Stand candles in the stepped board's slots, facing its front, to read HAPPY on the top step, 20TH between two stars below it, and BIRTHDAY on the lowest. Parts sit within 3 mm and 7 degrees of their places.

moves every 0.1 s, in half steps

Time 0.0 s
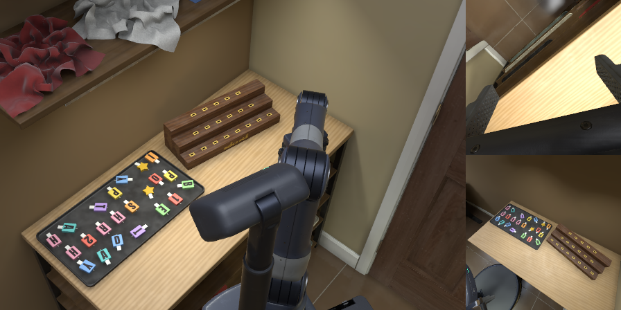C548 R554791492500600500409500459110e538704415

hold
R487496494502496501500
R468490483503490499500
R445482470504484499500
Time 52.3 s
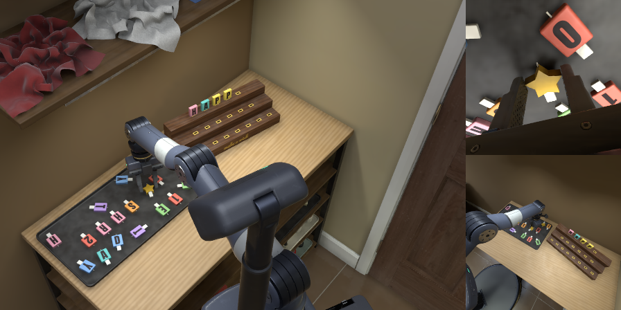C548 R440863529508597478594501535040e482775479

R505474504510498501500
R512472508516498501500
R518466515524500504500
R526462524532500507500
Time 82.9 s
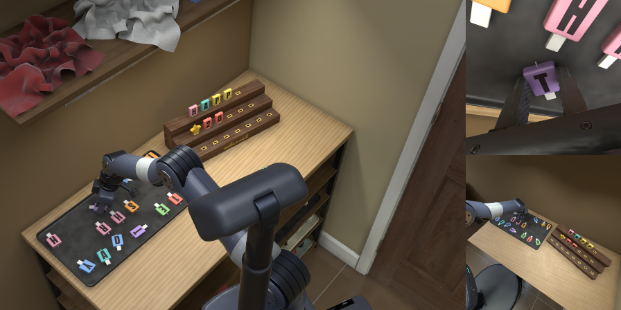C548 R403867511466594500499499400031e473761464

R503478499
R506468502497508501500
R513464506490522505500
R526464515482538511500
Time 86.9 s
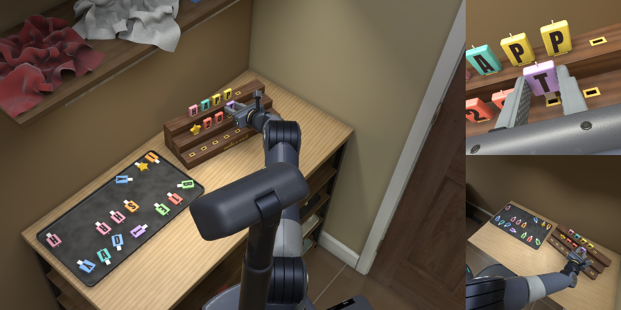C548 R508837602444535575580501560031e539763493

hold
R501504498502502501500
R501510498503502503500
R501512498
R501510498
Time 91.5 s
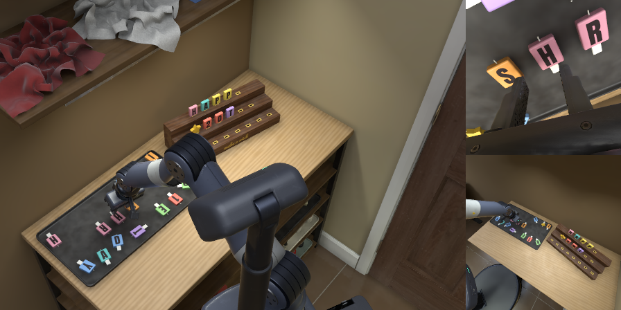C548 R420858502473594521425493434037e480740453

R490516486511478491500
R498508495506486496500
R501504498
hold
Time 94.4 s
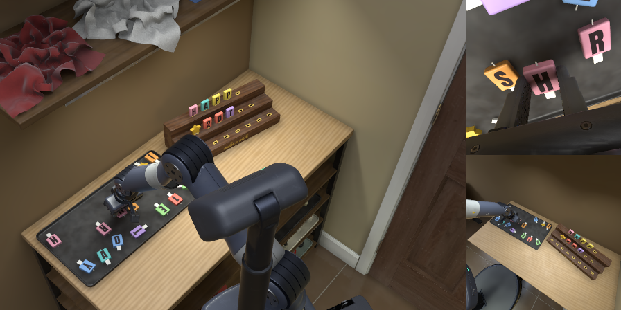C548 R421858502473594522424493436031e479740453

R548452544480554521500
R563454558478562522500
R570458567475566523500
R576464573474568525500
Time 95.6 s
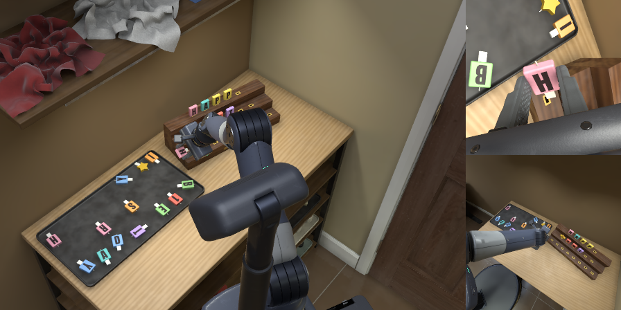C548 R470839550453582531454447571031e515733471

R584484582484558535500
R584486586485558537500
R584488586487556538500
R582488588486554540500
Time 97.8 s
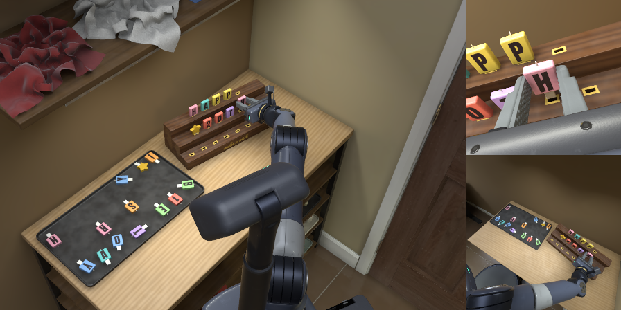C548 R519838610444535576581500559031e544770495

hold
R499498497
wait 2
R500504500
R499508502
R498510499
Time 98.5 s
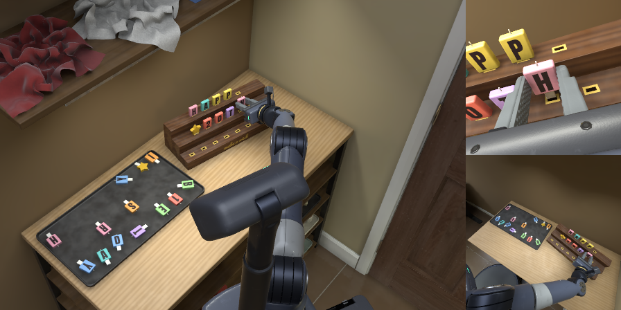C548 R518839610444535575581500559031e544771496

R499508497
R501510498
R501510498
hold
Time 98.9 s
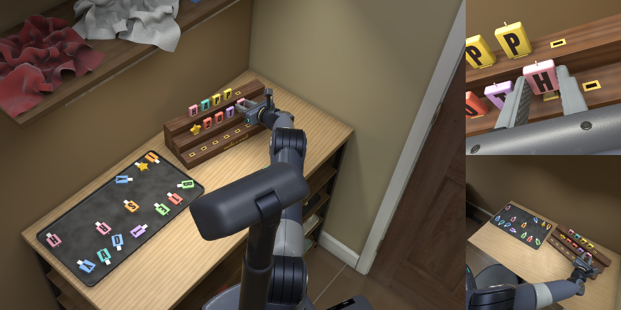C548 R518841610444535576581500559031e544773496

hold
hold
R501506498
R501512498
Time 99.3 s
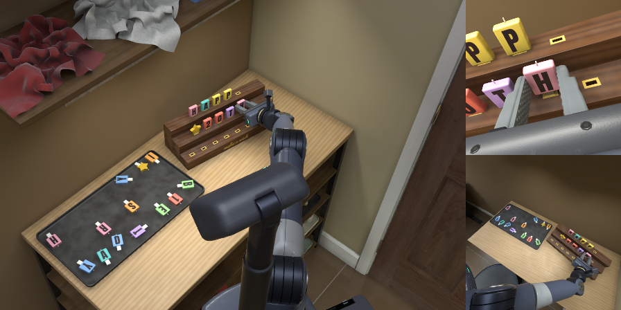C548 R518843610444535575581500559031e544774496

R501512498
R499508497500500500510
R499504497500500500504
R501498498
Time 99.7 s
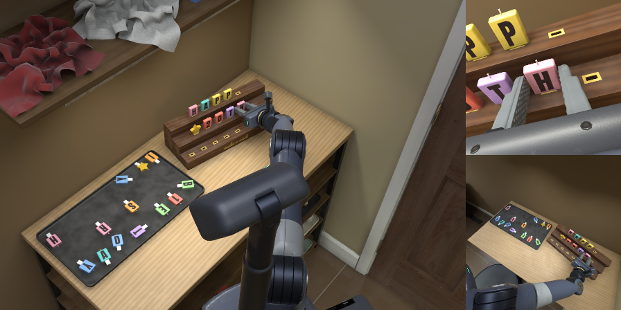C548 R518845610444535575581500559035e544775497

R508488490
R514480479
R513468475503494491500
R505458472509488480510
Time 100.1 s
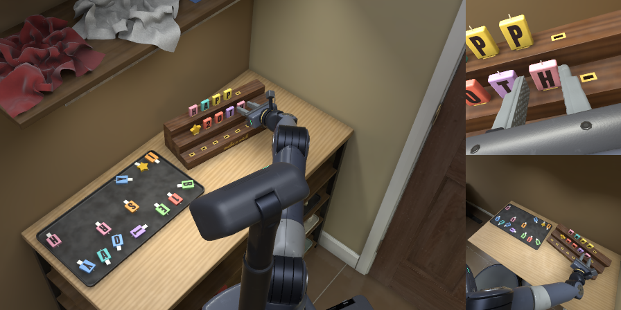C548 R520840606444536575579495561035e545770495

R488450462514478465500
R469448449521466452500
R446452441526452443500
R429464437530444438500
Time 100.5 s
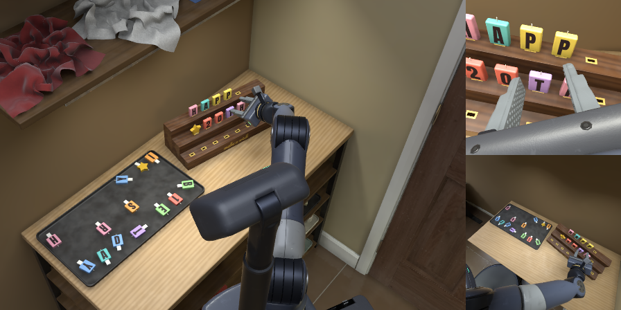C548 R512830595439546565550459576045e543755489

R418476438532440439500
R412484438532436439500
R410492441532436443500
R409498445533434448500
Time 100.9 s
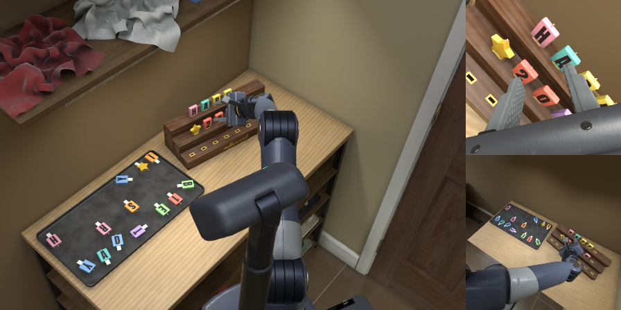C548 R492827583436561547487431571045e534746484

R406506446534432450500
R410508450535432453500
R410512450535432455500
R410518450534430457500
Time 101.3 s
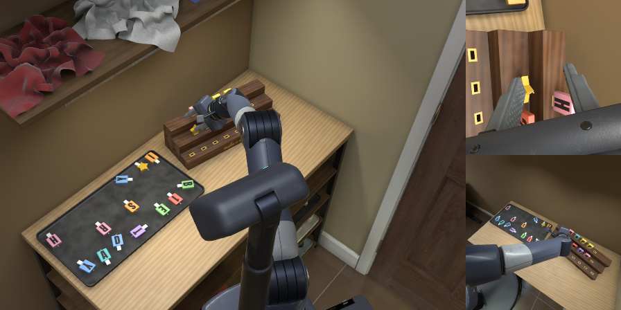C548 R472830572440573532434432531045e522744482

R411522452533430459500
R410528454533428461500
R412534455533428461500
R415540458533428461500
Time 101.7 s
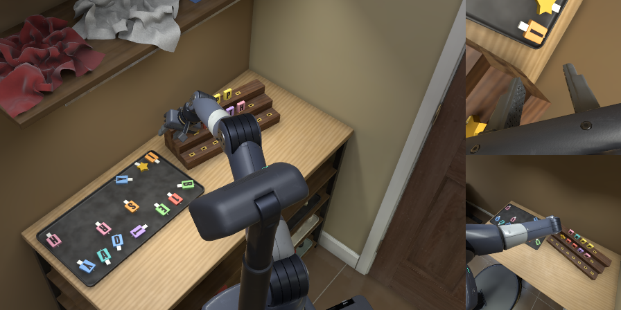C548 R452837563450584521414456473045e510747480

R419546459532428462500
R424554463531430466500
R436562470526436469500
R449566476521444471500
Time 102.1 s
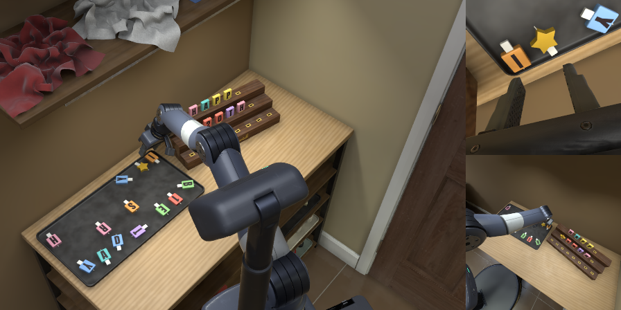C548 R436850556463591517433487427045e496756480

R467560484516458478500
R482550490512470483500
R493534495508482490500
R499520497502492494500
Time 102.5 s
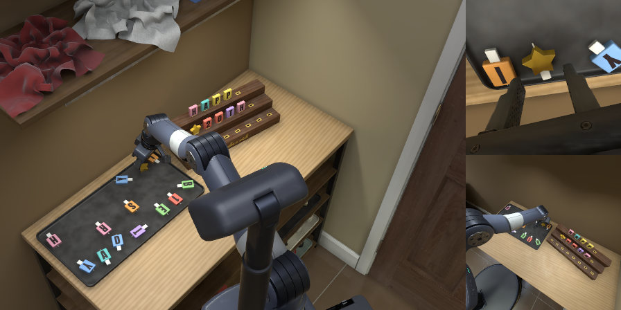C548 R432860554470594517449500414045e490764480

R503508499501498498500
hold
hold
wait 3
R504498499
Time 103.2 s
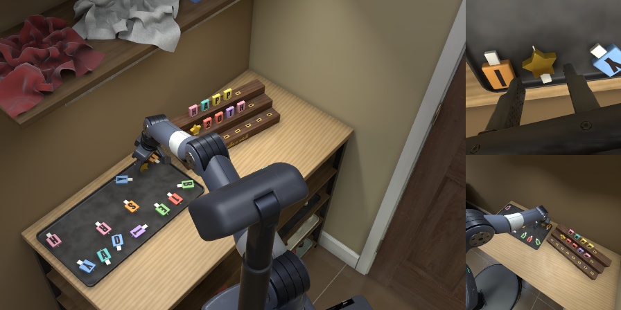C548 R433860554471594517449500414045e489765480

hold
R504496501
hold
hold
hold
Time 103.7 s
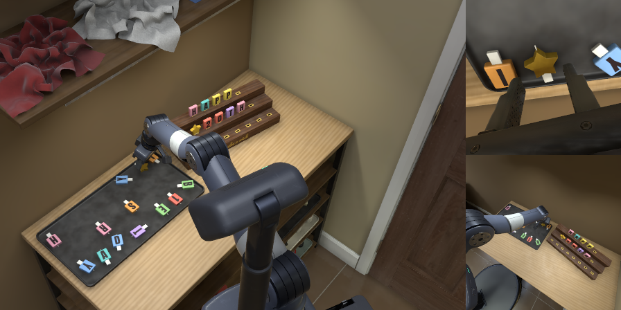C548 R433860554471594517449500414045e490765481

R501512496
R499524496
R499522497
R501514498
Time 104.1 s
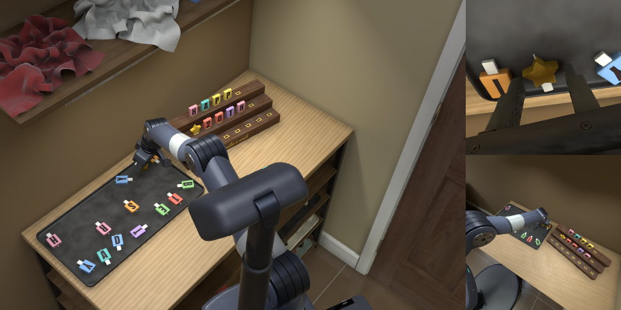C548 R433864554471594517449500414045e489768481

R503512499
R503510499
R503506499
R503502499500498500496
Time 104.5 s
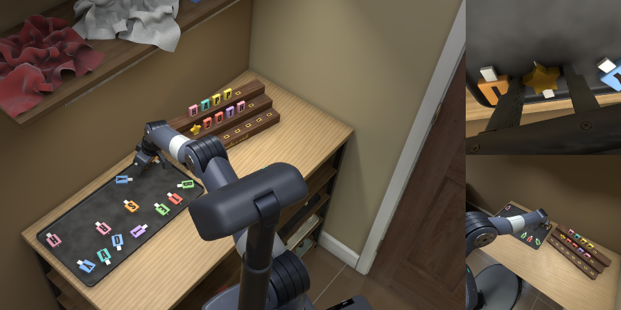C548 R433867554471594517449500414045e489769481

hold
R503498499500500500496
hold
R501496498500500500496
R501484498
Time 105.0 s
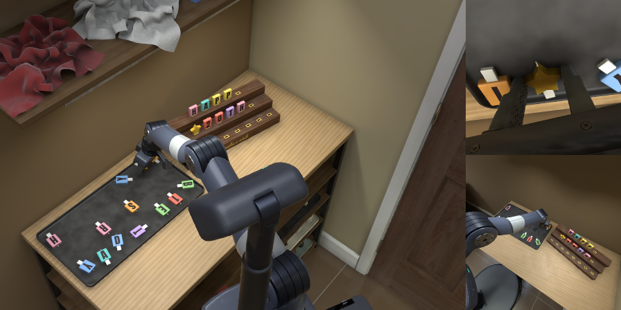C548 R433866554471594517450500413040e489769481

R503470499500502500500
R506456496499506504500
R510446495495514507500
R523430502490530511500
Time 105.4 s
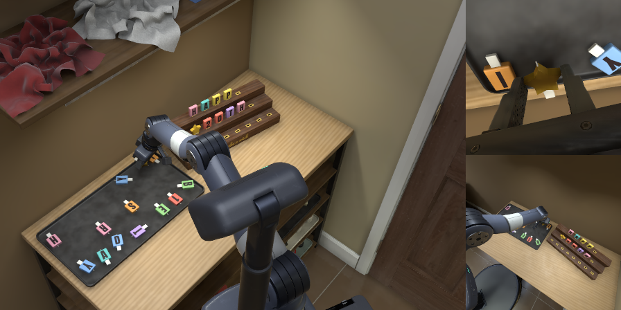C548 R434858553469594517445498416040e491762480

R535420510483546518500
R549416523479560524500
R564420535473570529500
R574432543471572530500
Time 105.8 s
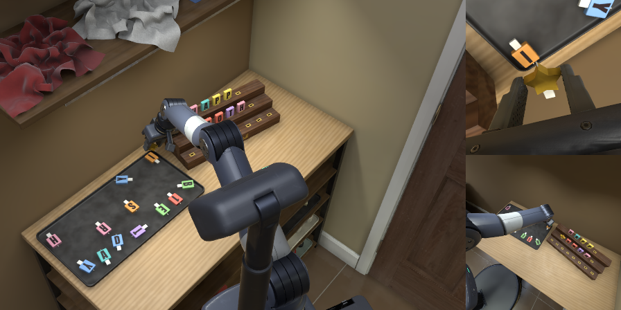C548 R444841558461590518418475449040e500751479

R577442548472572531500
R580450549472574533500
R582458550471572534500
R585464553470570536500
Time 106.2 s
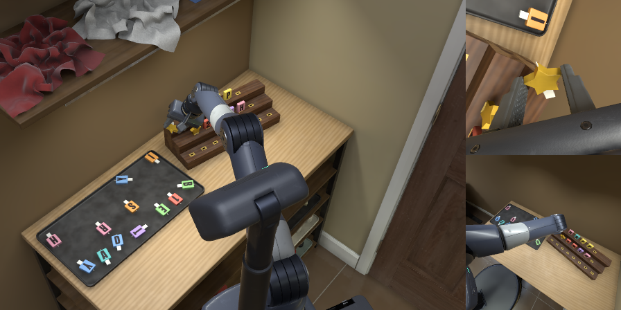C548 R461830569451584524415448506040e513746481

R589472556470572536500
R589478556470570538500
R591482555471568541500
R593486555470566543500
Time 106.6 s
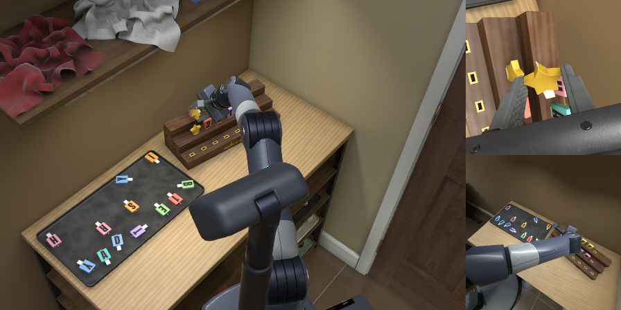C548 R480825581443575534450435557040e525747484

R594490558471566547500
R592496557473564548500
R594500558472564550500
R592504557473562552500
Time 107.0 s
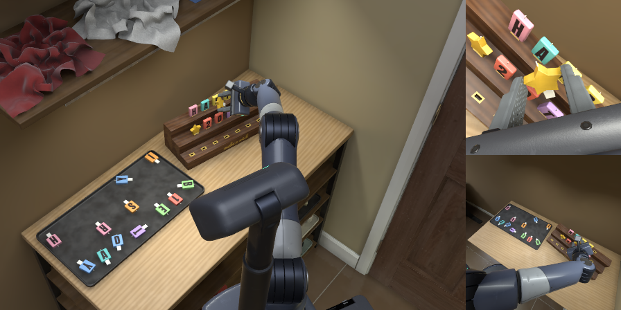C548 R501824594438562549509444582040e536753488

R592512559475560553500
R590520563476558557500
R586526564478556558500
R570532556482548553500
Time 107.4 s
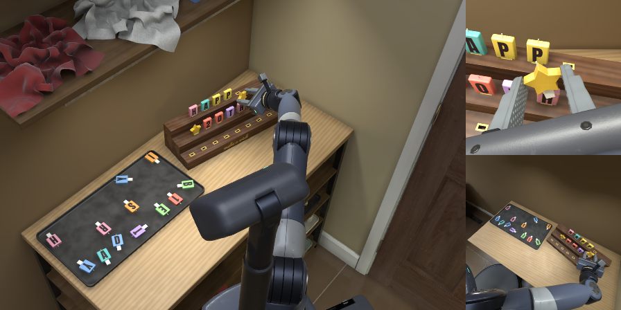C548 R521829608440546566562475574040e546765493

R549534549487536544500
R529532538493524532500
R512526525497516522500
R504514514500508513500
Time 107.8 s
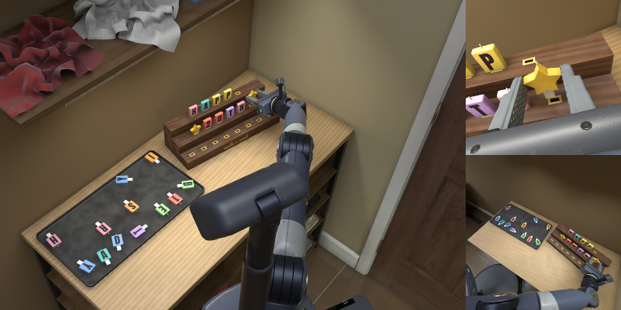C548 R529836616444536575580499560040e549779497

R500508506501502504500
hold
R499498497500500500500
R499496497
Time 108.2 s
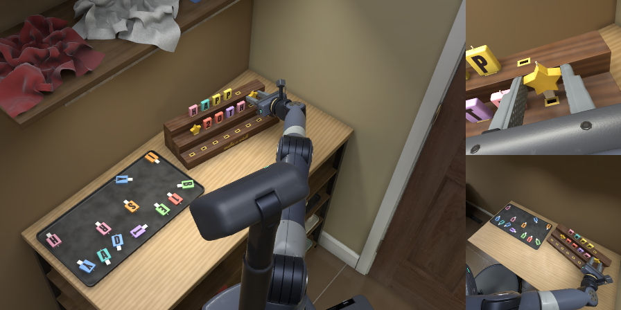C548 R529837617444534576581501559040e549782497

hold
hold
R499498497
R497498497
R497498497
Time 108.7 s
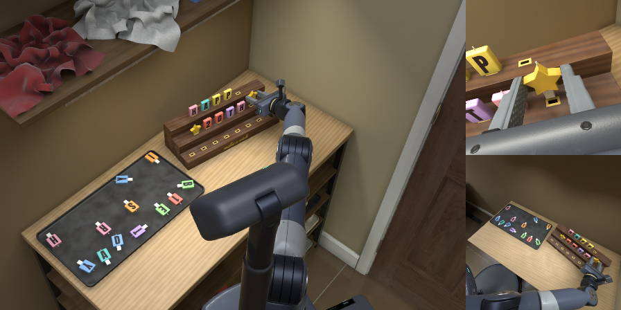C548 R528837617444534575581501559040e549781497

R497498497
hold
hold
hold
R501504498
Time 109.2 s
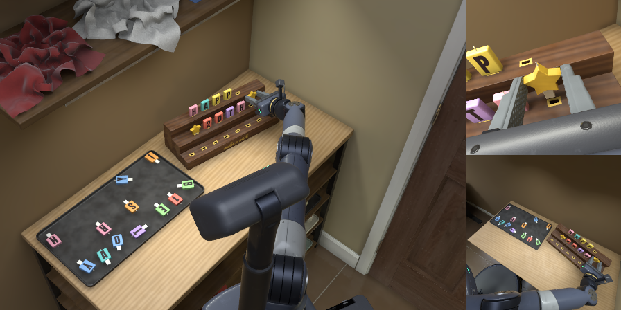C548 R528837617444534575581501559040e549781497

R500508500
R500510500
R501508498
R501508498
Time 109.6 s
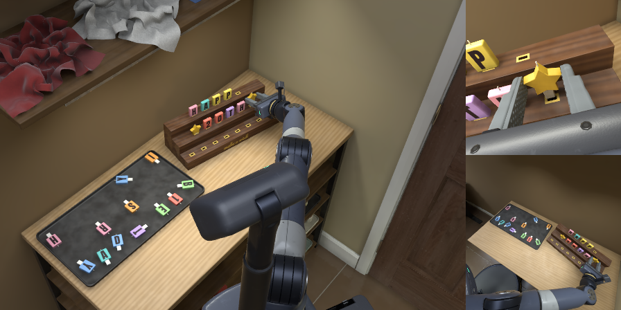C548 R528840618444534575580501559040e549783497

R501508498
R501510498
R501508498
R501504498
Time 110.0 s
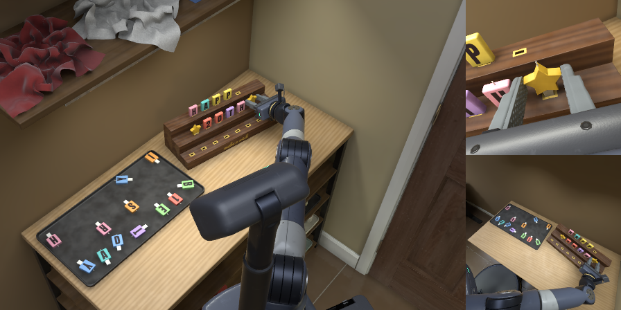C548 R528842618444535575580501559040e549785498

R499500497
hold
hold
R501504498
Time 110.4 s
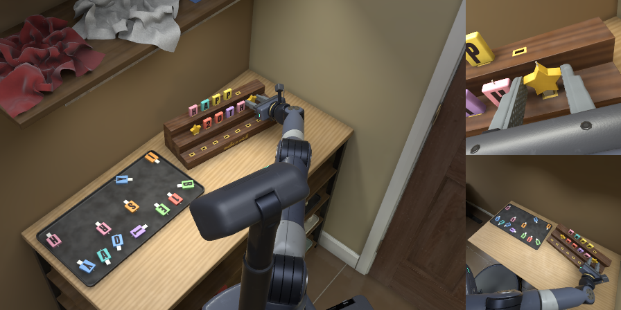C548 R528842618444534575581501559040e549786498

R501512498
R501512498
R499508497500500500510
R499502497500500500504
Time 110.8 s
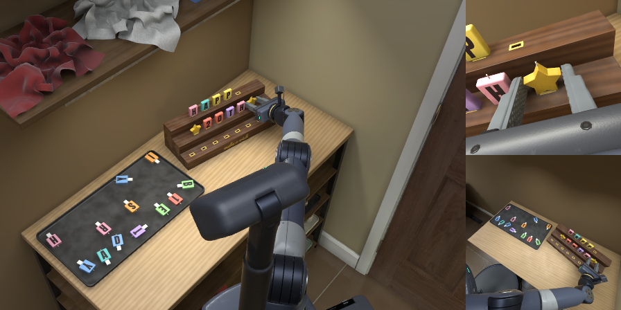C548 R528845618444535575580501559045e549788498

hold
R501498498
R501496496
R508490488
R514482479503498497500
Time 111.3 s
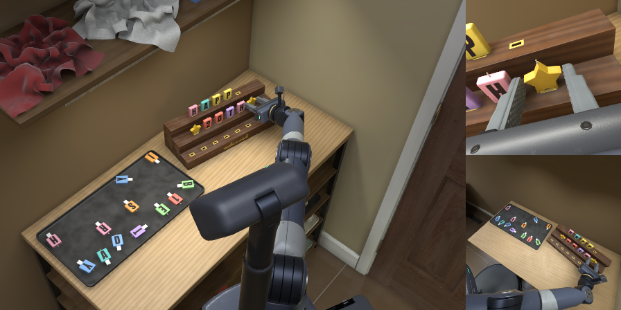C548 R529844617444535575580501559044e549786498

R511480474507494486500
R503484472510486472496
R492486461514474458500
R482490449520464448496
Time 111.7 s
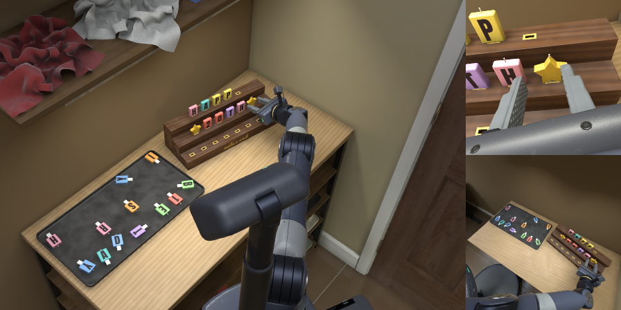C548 R529841610443540572571480567040e550775496

R467494436525456439500
R457498428527448435500
R452500424529442436500
R448504423532436439500
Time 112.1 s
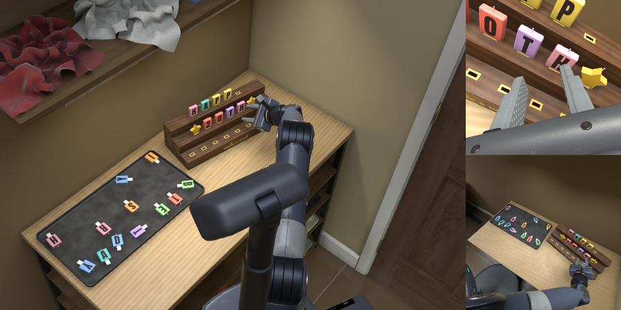C548 R521841596441555560525442578038e546761492

R445506422533432442500
R444508423532430445500
R444510423532428450500
R443512425533426452500
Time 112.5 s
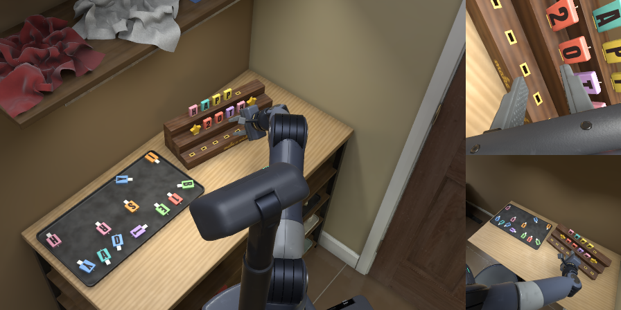C548 R509843580440567543460428556038e540751488

R443512427534424457500
R443512427533422459500
R445514428532420462500
R446514430531418464500
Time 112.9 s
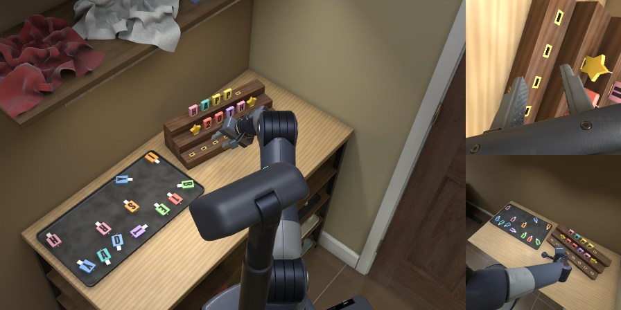C548 R496846564443577527420440502038e532746484

R447516433532418469500
R446516435531416473500
R448518436530414474500
R450520436529412476500
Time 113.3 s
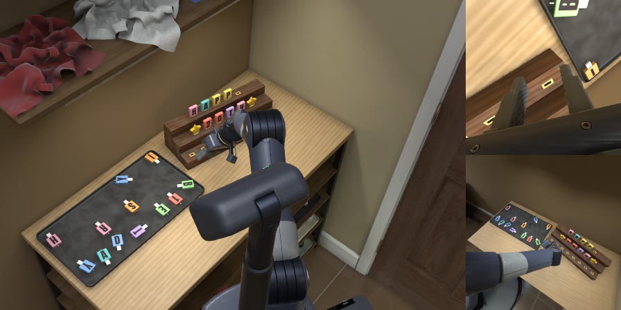C548 R484850550449585511429465439038e524743482

R453522441529414478500
R454524444528414480500
R461524453524420485500
R470524464521428488500
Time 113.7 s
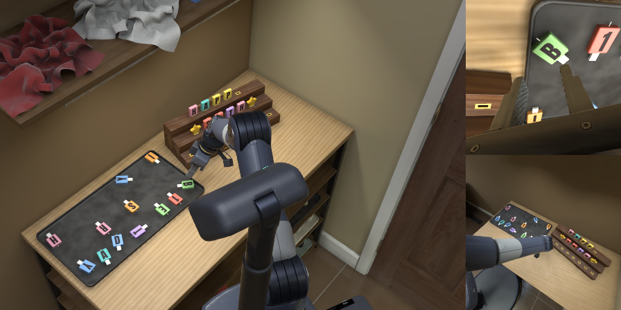C548 R474855539459591499478489403038e515744480

R481522474516442491500
R489520483511456491500
R495514490508472494500
R498508495505484498500
